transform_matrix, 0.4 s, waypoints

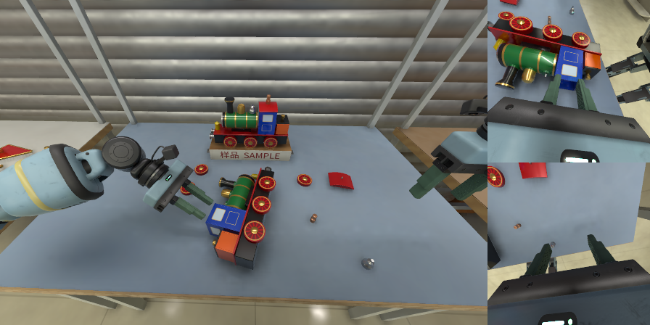R 442 -364 179, 0 1 -100, 0 -100 -1, 70. L 452 110 78, -23 -78 -58, -96 28 1, 30. Base. Camera 223 3 448, 73 3 -69, 4 -100 0
right matrix: 1.000 -0.002 0.003 0.442 -0.002 -1.000 0.008 -0.364 0.003 -0.008 -1.000 0.179; gripper: 0.070
left matrix: -0.155 -0.960 -0.232 0.452 -0.558 0.279 -0.782 0.110 0.815 0.008 -0.579 0.078; gripper: 0.030
base: 0.000 0.000 0.000

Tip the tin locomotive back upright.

right matrix: 1.000 -0.002 0.003 0.441 -0.002 -1.000 0.008 -0.363 0.003 -0.008 -1.000 0.179
left matrix: -0.156 -0.960 -0.232 0.452 -0.560 0.279 -0.780 0.110 0.814 0.008 -0.581 0.078; gripper: 0.070
base: 0.001 0.000 0.000
